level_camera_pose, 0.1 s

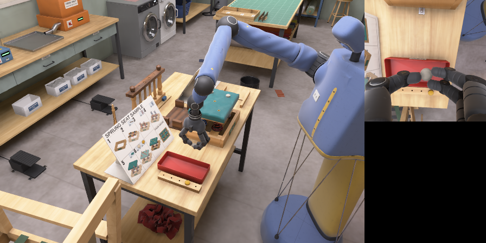R 56 989 1159, -1 100 0, 90 1 -43, 16, tips 0 -20 158, 15 21 160, -15 15 160. Base. Camera 1992, 0 58 81, 100 0 0
R514747540499600500590501457016t500500500i500500500m500500500 B500500500

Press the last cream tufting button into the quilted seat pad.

R521740552500600501590500457001t500507497i500493497m500496498
